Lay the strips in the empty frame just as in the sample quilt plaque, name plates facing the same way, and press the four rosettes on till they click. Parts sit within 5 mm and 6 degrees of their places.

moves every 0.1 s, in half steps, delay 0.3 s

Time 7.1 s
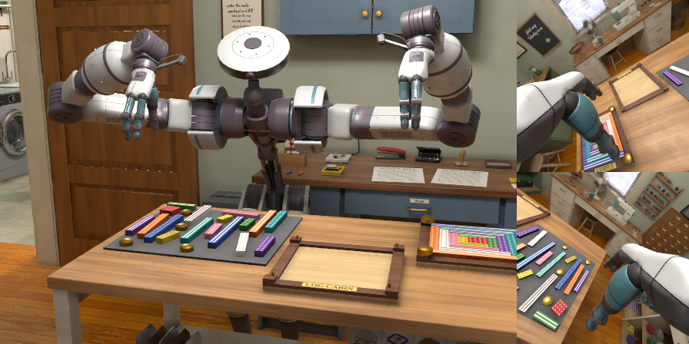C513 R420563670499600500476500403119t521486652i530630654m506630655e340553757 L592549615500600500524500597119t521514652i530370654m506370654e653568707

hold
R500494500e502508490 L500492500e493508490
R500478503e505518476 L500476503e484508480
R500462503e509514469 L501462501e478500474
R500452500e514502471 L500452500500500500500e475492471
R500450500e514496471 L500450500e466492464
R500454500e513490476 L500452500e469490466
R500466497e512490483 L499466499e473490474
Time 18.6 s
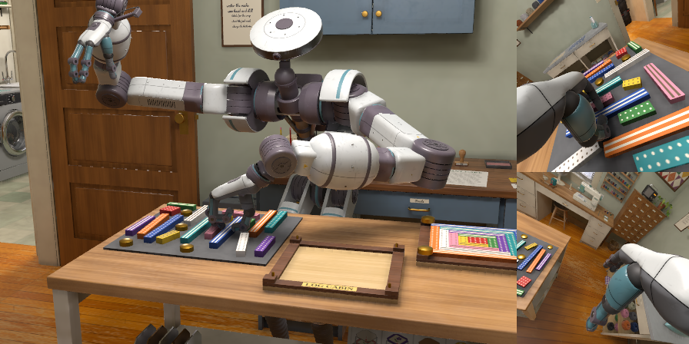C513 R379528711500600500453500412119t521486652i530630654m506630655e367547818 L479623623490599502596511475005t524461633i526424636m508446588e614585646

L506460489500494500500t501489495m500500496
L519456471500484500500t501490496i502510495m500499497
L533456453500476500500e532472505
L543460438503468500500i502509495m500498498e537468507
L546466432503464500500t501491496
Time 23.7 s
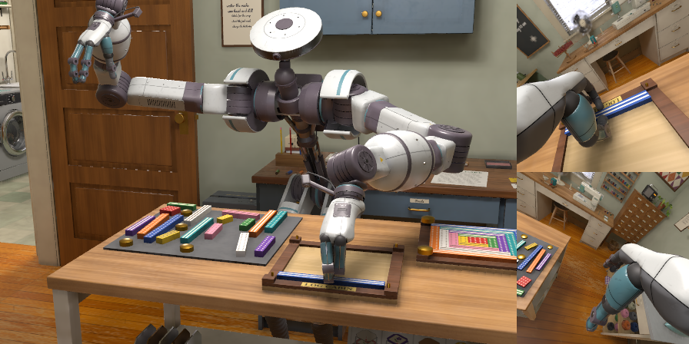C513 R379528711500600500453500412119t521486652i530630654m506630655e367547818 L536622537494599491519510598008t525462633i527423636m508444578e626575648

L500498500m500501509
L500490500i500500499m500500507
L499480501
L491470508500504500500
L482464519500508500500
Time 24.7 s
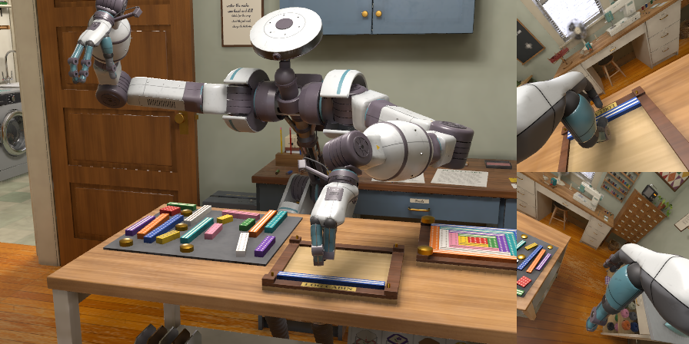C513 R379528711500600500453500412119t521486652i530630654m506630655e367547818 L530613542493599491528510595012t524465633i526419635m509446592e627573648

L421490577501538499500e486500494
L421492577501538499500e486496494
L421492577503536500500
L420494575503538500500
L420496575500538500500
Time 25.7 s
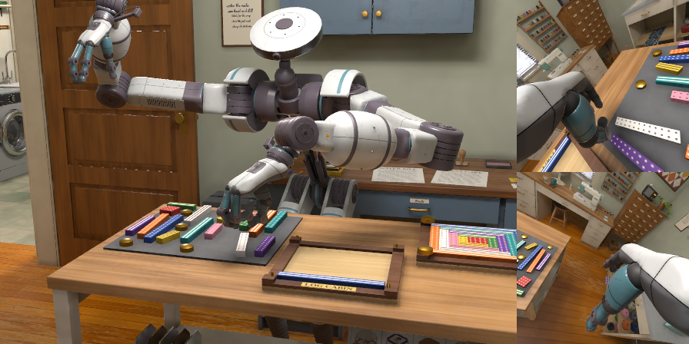C513 R379528711500600500453500412119t521486652i530630654m506630655e367547818 L489608582492600496582509556012t524465633i526419635m509446593e619573645

L421502577500538500500e444506487
L421504577500538500500e440510488
L423506575500538500500e435512489
L423510575501536499500e431512491
L421512574501536499500e425514493
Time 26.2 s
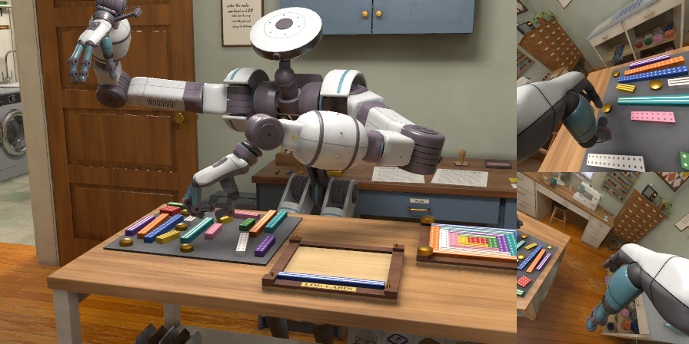C513 R379528711500600500453500412119t521486652i530630654m506630655e367547818 L467608603492600498597508525012t524465633i526419635m509446593e605574642

L421516574500536500500e422516496
L426520573500536500500e425516499
L436526563500530500500
L447530549500524500500
L468530530500514500500
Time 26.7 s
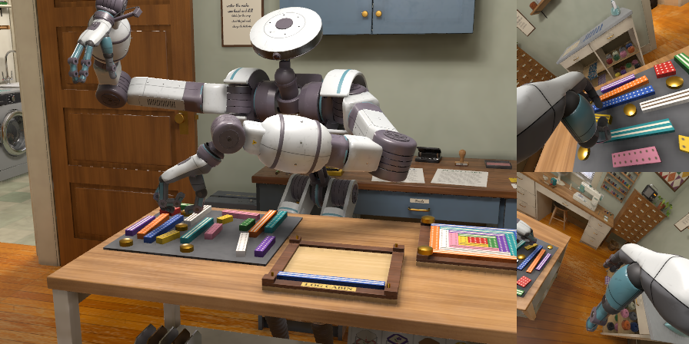C513 R379528711500600500453500412119t521486652i530630654m506630655e367547818 L446612623493600501599507491012t524465633i526419635m509446593e586578639

L487526515500506500500
L497514503
L500504500
hold
hold
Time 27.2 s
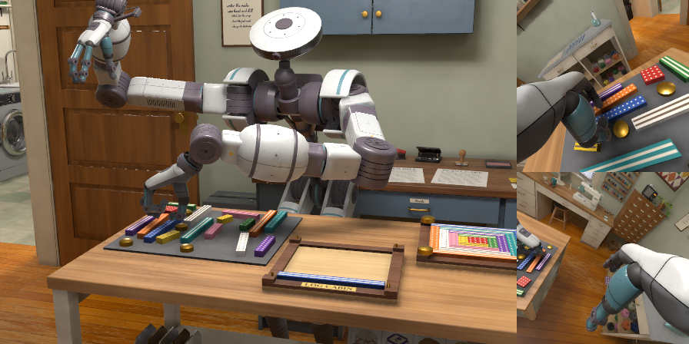C513 R379528711500600500453500412119t521486652i530630654m506630655e367547818 L437619632493600502597507476012t524465633i526419635m509446593e574582640

L500510500500502500500
L503518500
L503522500
L501518499t500498500i500501500
L500512500t500495500i500505500
L500506500
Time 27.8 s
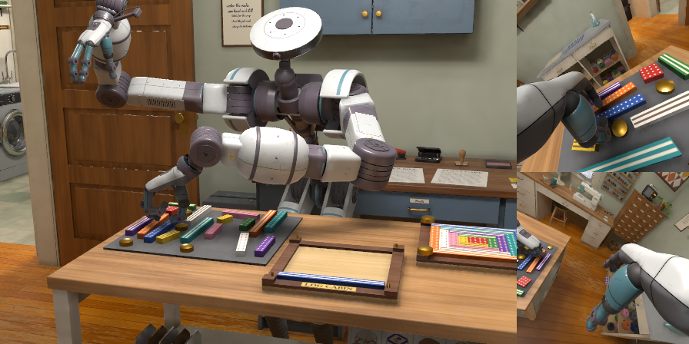C513 R379528711500600500453500412119t521486652i530630654m506630655e367547818 L437621632493600502597507475012t524465633i526419635m509446593e574584640

Li500505500
Li500504500
Lt501499499i501503499
Lt501491495i502510495m500500497
Lt502484492i503516491m500501496
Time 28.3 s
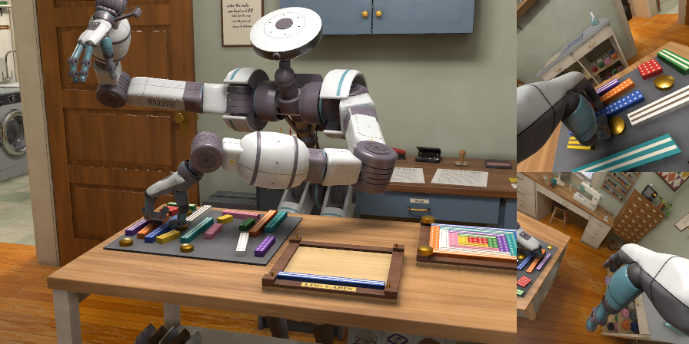C513 R379528711500600500453500412119t521486652i530630654m506630655e367547818 L437623632493600502597507475006t524461634i526424635m509446593e574585641

Lt502485492i503515491
Lt502484493i503516492m500500496
L500498500t502485494i503515493m500500496
L500494500t501486494i502514493m500500496
L500484500t501487494m500500496e500486497
L500476500t501488494i502512494m500500496e502482496
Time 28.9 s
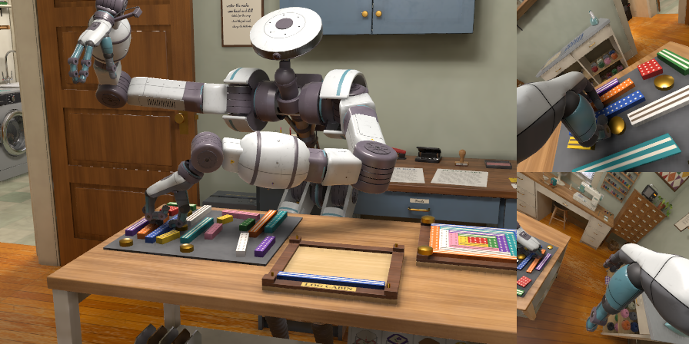C513 R379528711500600500453500412119t521486652i530630654m506630655e367547818 L437623632493600502597507475005t524461633i527424635m509447589e574585641

L503468497t501489495i502511495m500500496e502482496
L510464493t501490495i502510495m500499497e507484496
L529454478m500499498e523476495
L549452462i502509495m500499498
L567456448503500500500t501491496m500499498
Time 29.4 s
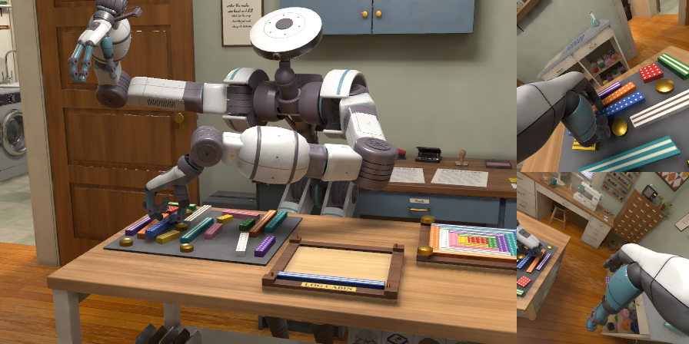C513 R379528711500600500453500412119t521486652i530630654m506630655e367547818 L437619632493600502597507475005t524461634i526425636m509447582e574582640

L578466443
L581474438m500499499e558488500
L581478438501498499500e557486502
L583482436e552488503
L583486436501500499500e549492506
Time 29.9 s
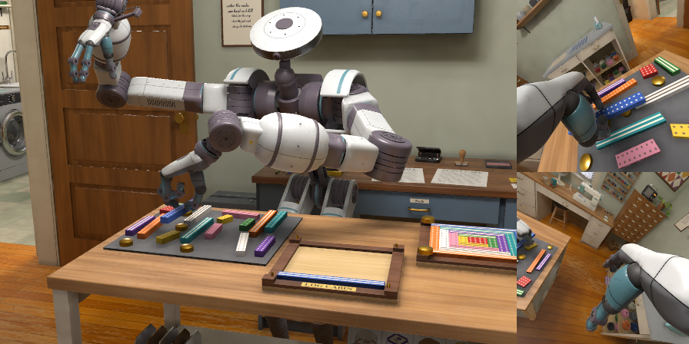C513 R379528711500600500453500412119t521486652i530630654m506630655e367547818 L451608622493600502597508475006t524461634i527425636m509445579e585578639

L583490436e548494507
L583492436501500499500e541494506
L584496438503500497500e539494507
L584498438e537494507
L583500436501498499500e534494507
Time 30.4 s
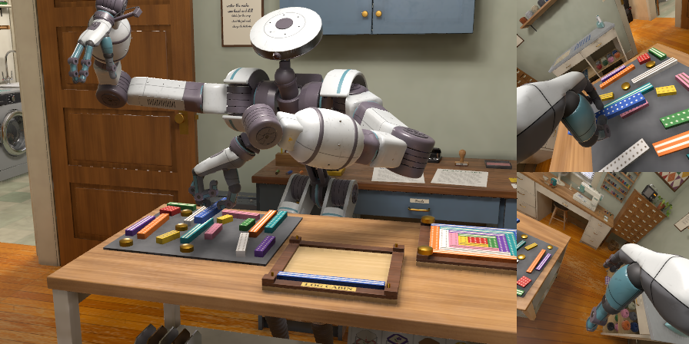C513 R379528711500600500453500412119t521486652i530630654m506630655e367547818 L473603605493600503597508476006t524461634i527425636m509444578e599575641

L584504435501498499500e527496505
L583506436e524496505
L583514436501500499500e521496505
L581520438
L575528440501500499500
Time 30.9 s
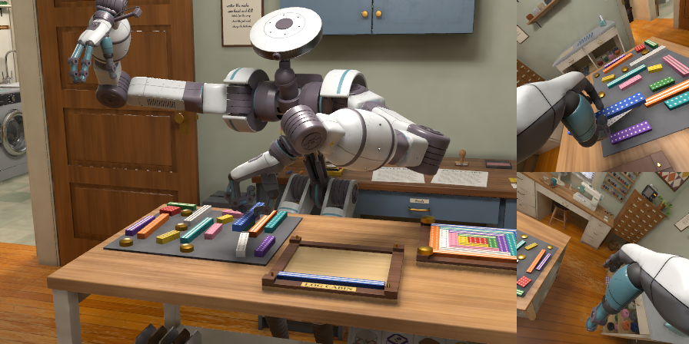C513 R379528711500600500453500412119t521486652i530630654m506630655e367547818 L496603588493600505597508477006t524461634i527425636m509444578e609574642

L562538452
L543542467
L522536482
L507524493
L500512500
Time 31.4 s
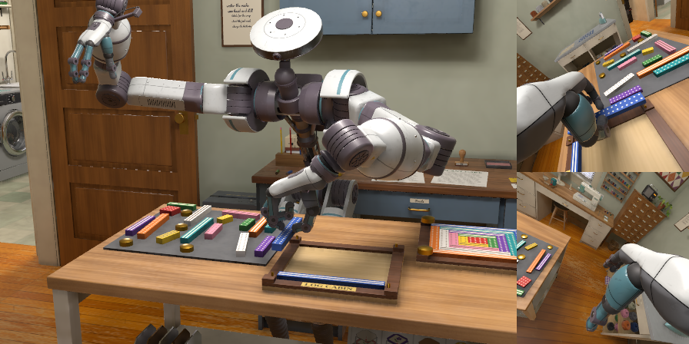C513 R379528711500600500453500412119t521486652i530630654m506630655e367547818 L516609573493600507597508477006t524461634i527425636m509444578e613576644

hold
hold
hold
L501508499506498497500
L503518497510496496500e486496494
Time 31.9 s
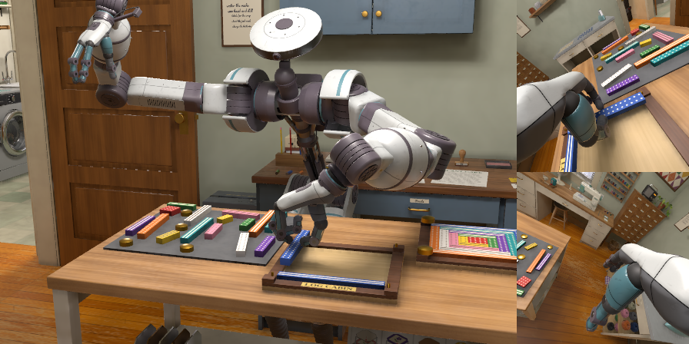C513 R379528711500600500453500412119t521486652i530630654m506630655e367547818 L519615571494600507597508477006t524461634i527425636m509444578e613578644

L501526499509498497500
L499524499
L497518497
L497508491
L497504494496500501500
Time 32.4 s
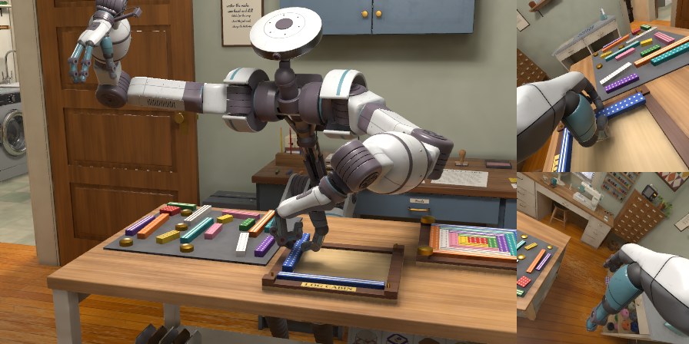C513 R379528711500600500453500412119t521486652i530630654m506630655e367547818 L520619570495599512597507478006t524461634i527425636m509444578e611578644

L499504499491500503500
L496502501
L493502504t501493497i501507497
Lt500498499i500502499
L497504500t500501500i500499500
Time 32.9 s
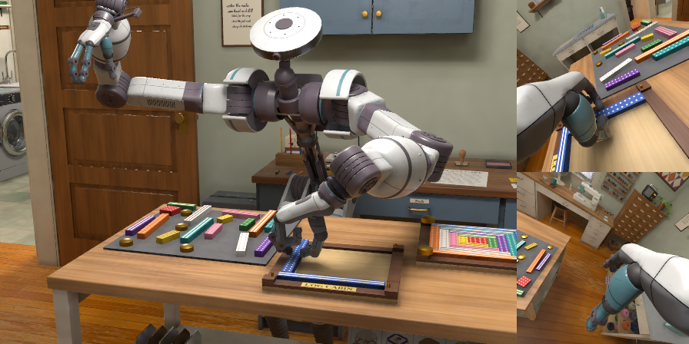C513 R379528711500600500453500412119t521486652i530630654m506630655e367547818 L519621569494600508597507478006t524461634i527425636m509444578e611579644

hold
Lt500501500i500498500
Lt500502500i500498500
Lt500504500i499496500m500500501
Lt500503500i499496500m500501507
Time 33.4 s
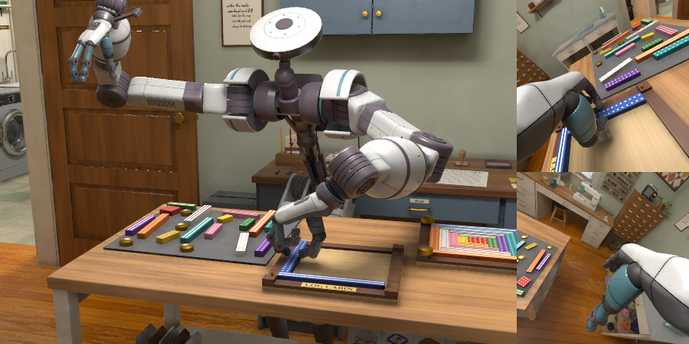C513 R379528711500600500453500412119t521486652i530630654m506630655e367547818 L518622570494600508597507478008t524462634i527424636m509444578e611580644

Lt500501500m500502509
Lm500502509
L500490500m500500507
L499480501m500499505
L496468507m500499504
L488464514
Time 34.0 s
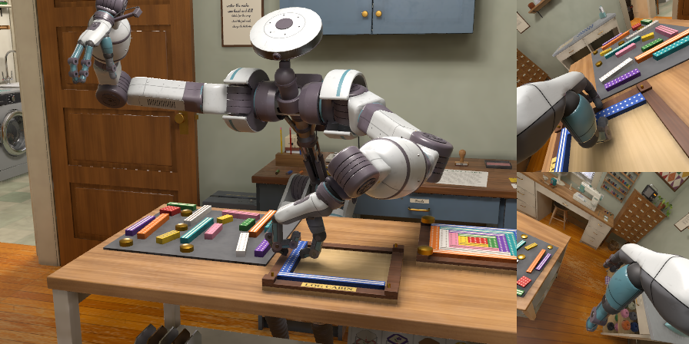C513 R379528711500600500453500412119t521486652i530630654m506630655e367547818 L518622570494600508597507478012t524465634i526420636m509446587e611580644

L469460532497500500500e507484499
L449462551e507486499
L434470564497502497500e503490500
L428482570
L427486571499500499500
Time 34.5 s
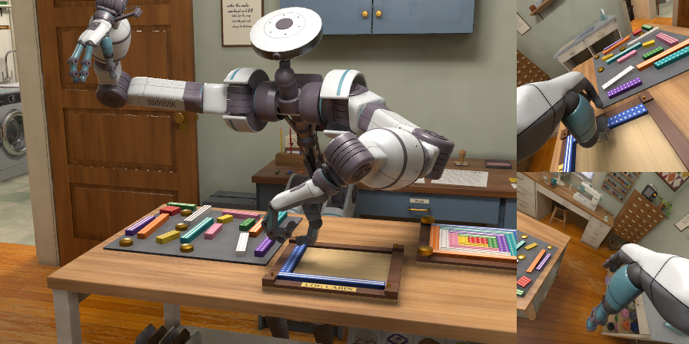C513 R379528711500600500453500412119t521486652i530630654m506630655e367547818 L515614573494600507597507478012t524465634i526419636m509446593e612577644

L427490571497500500500
L426494573497502500500e482500495
L426496573e478496494
L427500571499502499500
L427504571
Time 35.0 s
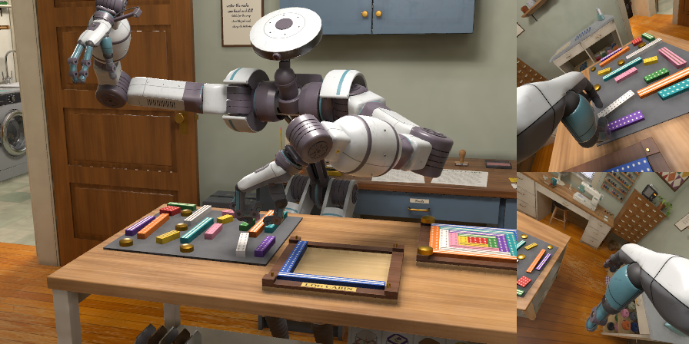C513 R379528711500600500453500412119t521486652i530630654m506630655e367547818 L496608591497600505597504478012t524465634i526419636m509446593e610577643

L426508573497500500500
L427512571497500500500e463502493
L427518571497502500500e458502493
L431522567497502500500e456506494
L442532558499502499500
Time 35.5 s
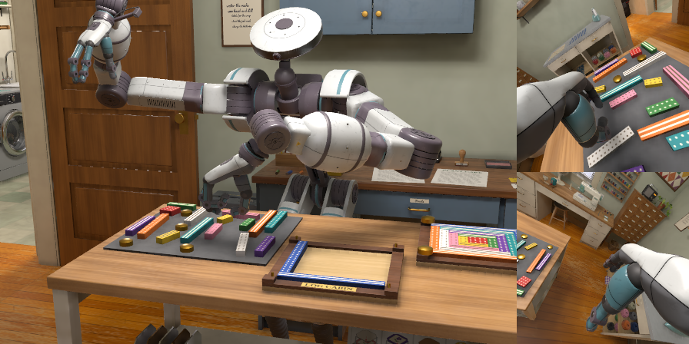C513 R379528711500600500453500412119t521486652i530630654m506630655e367547818 L476609610498600502597502476012t524465634i526419636m509446593e602577641

L455536542
L475534526
L491526511499500501500
L499512501
hold
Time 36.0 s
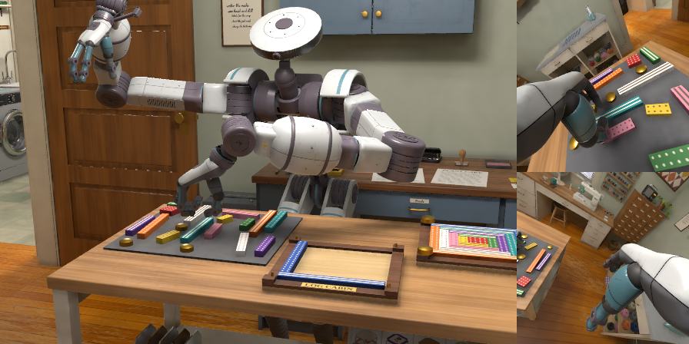C513 R379528711500600500453500412119t521486652i530630654m506630655e367547818 L460616626500600500597500475012t524465634i526419636m509446593e592579640

L500500500
hold
L500502500
L500508500
L501516499
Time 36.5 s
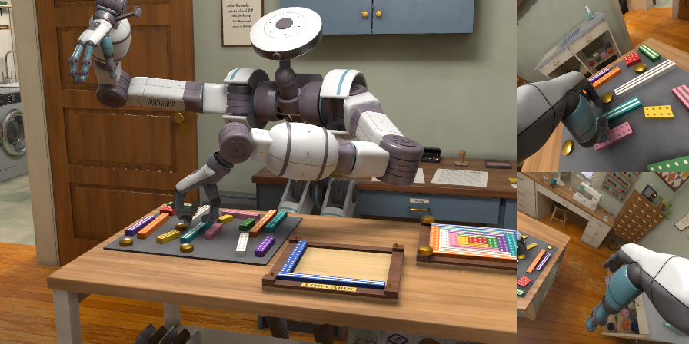C513 R379528711500600500453500412119t521486652i530630654m506630655e367547818 L458619627500600500597500475012t524465634i526419636m509446593e591581640

L501520499
L500516500t500498500i500502500
L500510500t500495500i501505500
L500506500i501505500
Li501505500
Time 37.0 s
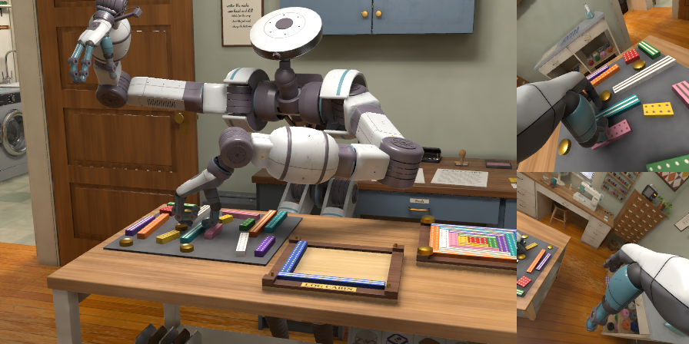C513 R379528711500600500453500412119t521486652i530630654m506630655e367547818 L459622627500600500597500475012t524464634i526419636m509446593e591583641

Lt500502499i500501499
Lt500499498i500503498m500500499
Lt500498498i500504498m500500498
Lm500500497
Lt501496499i501504499m500500497
Lt501495499i501505498m500500497
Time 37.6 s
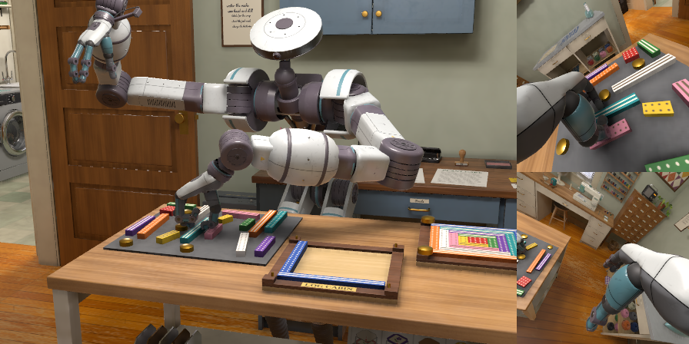C513 R379528711500600500453500412119t521486652i530630654m506630655e367547818 L458623627500600500597500475006t524462633i527425635m509446593e592583641

L500498500m500500497
L500494500t501494498i501506498
L500486500t501493497i501507497m500500498
L500476500500498500500m500500498
L503466497t500491497i501508497m500500497e502478496
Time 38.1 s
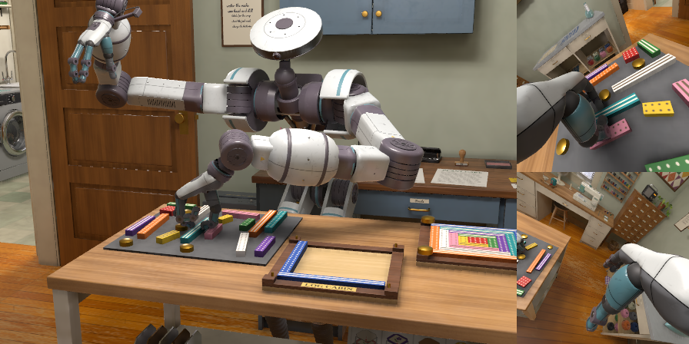C513 R379528711500600500453500412119t521486652i530630654m506630655e367547818 L459623627500600500597500475006t524462633i527425635m509445588e592583641

L510460490501494499500i502509496e507474496
L528456471501484499500t501490496m500500497e526474498
L544456453500476500500i502510495e545474501
L557460438501468501500t502489495m500499497e556476505
L563468433503464500500t502490495m500499497e559478508
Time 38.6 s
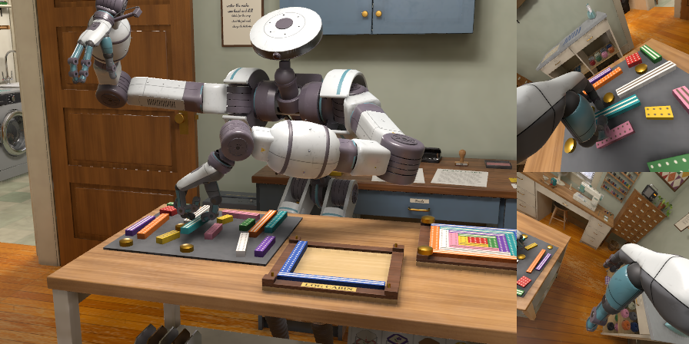C513 R379528711500600500453500412119t521486652i530630654m506630655e367547818 L459616626500600500597500477006t524461634i527425636m509445584e592579640

L564476431501464499500t501491496i501509496m500499497
L564480431500464500500
L564484431500462500500i501508496
L566486430500462500500m500500499e549484511
L563488430500462500500t501492497e544482511
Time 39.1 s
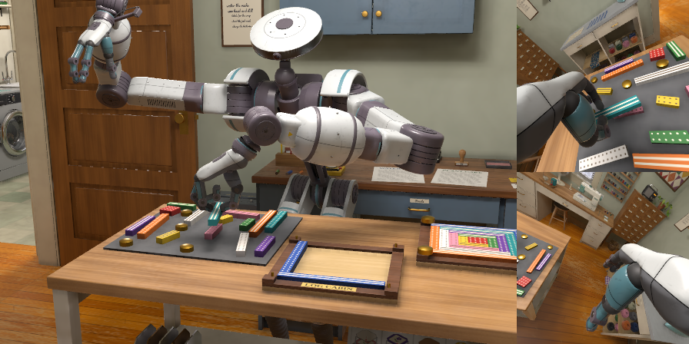C513 R379528711500600500453500412119t521486652i530630654m506630655e367547818 L474607611500600501600500506006t524461634i527426636m509444580e606573642

L563490430501464501500e542488513
L564492431501464501500e539488513
L564496431500464500500i501507496
L564496431500462500500
L564498431500462500500
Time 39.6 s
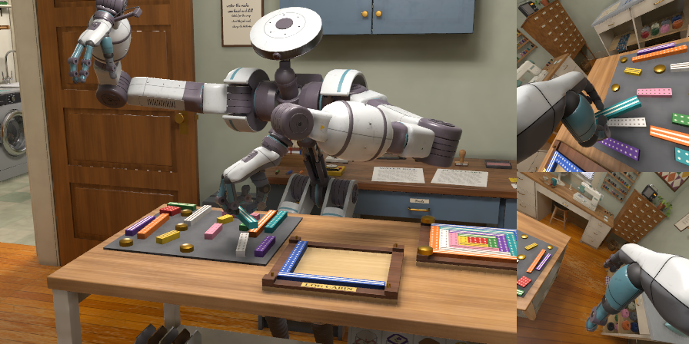C513 R379528711500600500453500412119t521486652i530630654m506630655e367547818 L491603592499600503592500540006t524461634i527426636m509444579e618570645

L564500431500462500500
L563500430500464500500e521488508
L563502430500464500500t502492496
L564504431499462499500
L563510433500462500500
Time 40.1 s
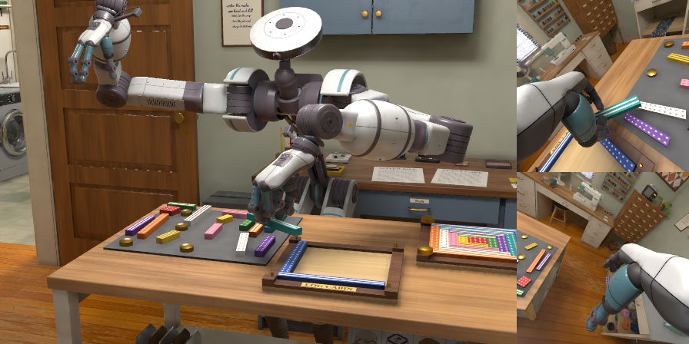C513 R379528711500600500453500412119t521486652i530630654m506630655e367547818 L509603574497600503573500569006t524461634i527426636m509444579e626569648

L564514431500464500500
L564520431500464500500t501491496e506498503
L562528434497464500500i501508496
L551536444497470500500
L538542459499478499500
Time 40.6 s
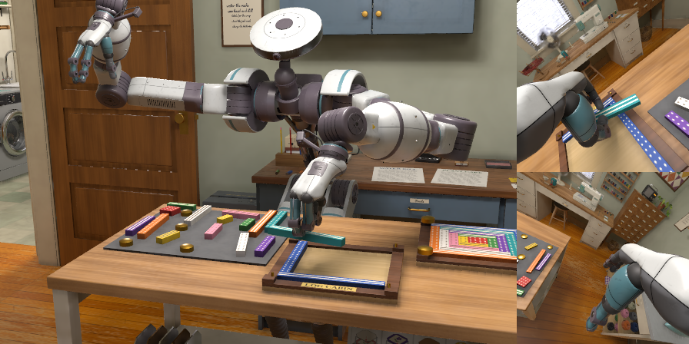C513 R379528711500600500453500412119t521486652i530630654m506630655e367547818 L526604555495600503546499589007t525462634i527426636m509444579e629568649

L521538478499488499500
L506528492
L500514500500498500500
L499504501
L499500501499500499500
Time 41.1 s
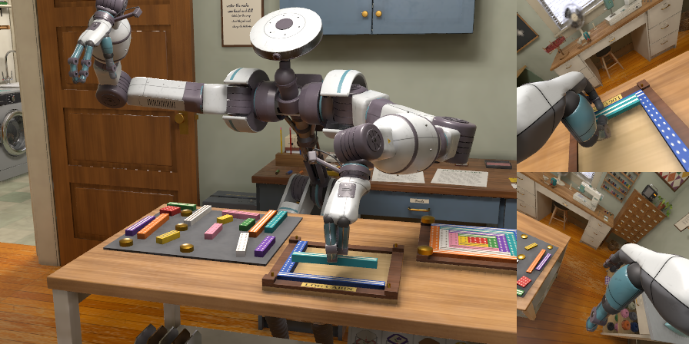C513 R379528711500600500453500412119t521486652i530630654m506630655e367547818 L539613542495600502523500597007t525462634i527426636m509444579e628570649

hold
hold
L497510500501502499500
L497518500503504497500
L497526500
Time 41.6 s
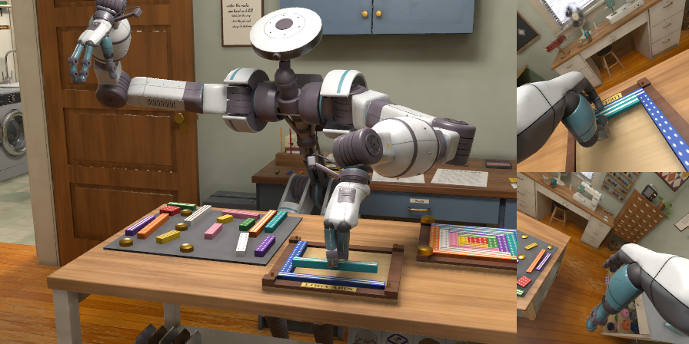C513 R379528711500600500453500412119t521486652i530630654m506630655e367547818 L539615542495600501522500597007t525462634i527426636m509444579e628570649

L496526498
L493518496
L490506493t500493497i501506497
Lt500498499i500502499
L496502498t500501500i500499500
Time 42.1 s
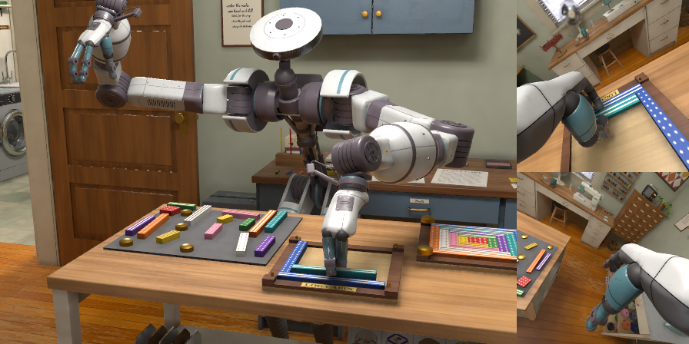C513 R379528711500600500453500412119t521486652i530630654m506630655e367547818 L538620542496600502524499597007t525462634i527426636m509444579e627572649

hold
Lt501501500i500498500
Lt501502500
Lt500504500i499496500
Li499494500
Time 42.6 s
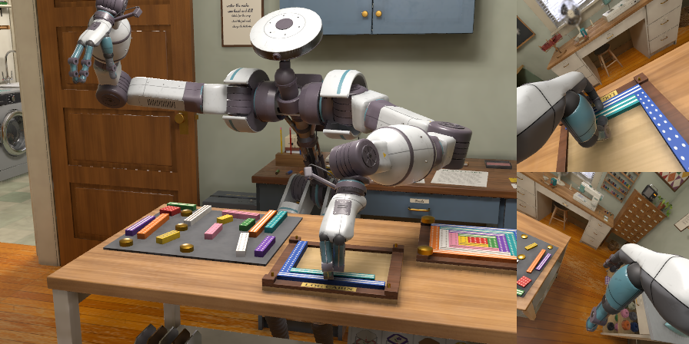C513 R379528711500600500453500412119t521486652i530630654m506630655e367547818 L537621541496600502524499597007t524462634i527426635m509444579e625573648

Lt500502500i499494500
L501500499
L501492499i499497501e503488500
L501480501501502501500
L498466510500506500500t500499500i500499500m500501504
